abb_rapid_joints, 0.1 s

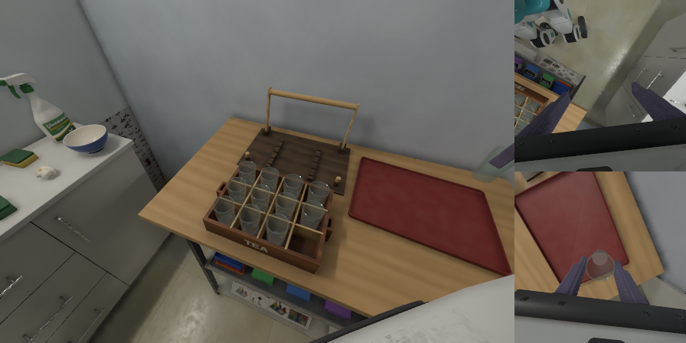R joints 67 94 -54 66 -91 98 -41, 322 -705 195, 9 1 -100, 23 -97 1, 54. L joints -5 124 28 114 -50 92 -144, 337 330 322, 0 0 -100, 0 100 0, 128. Torso joints 371. Base. Head -17 46. Camera 147 -24 522, 67 -21 -72, -30 -96 0
T_ROB_R: MoveAbsJ [66.6,94.3,-53.9,66.1,-90.7,97.7,-41.2], vmax, fine, tool0;
T_ROB_R: g_MoveTo 54.4;
T_ROB_L: MoveAbsJ [-5.3,124.4,27.7,114.5,-50.5,92.3,-144.4], vmax, fine, tool0;
T_ROB_L: g_MoveTo 128.0;
Set_torso [371.2];
Set_base [0.0,0.0,0.0];
Set_head [-17.2,45.7];

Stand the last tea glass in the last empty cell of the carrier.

T_ROB_R: MoveAbsJ [72.5,99.3,-62.5,80.9,-85.1,95.8,-39.9], vmax, fine, tool0;
T_ROB_R: g_MoveTo 49.4;
T_ROB_L: MoveAbsJ [-5.3,124.3,27.6,114.6,-50.6,92.2,-144.4], vmax, fine, tool0;
Set_base [-0.3,0.0,0.0];
Set_head [-17.0,45.7];
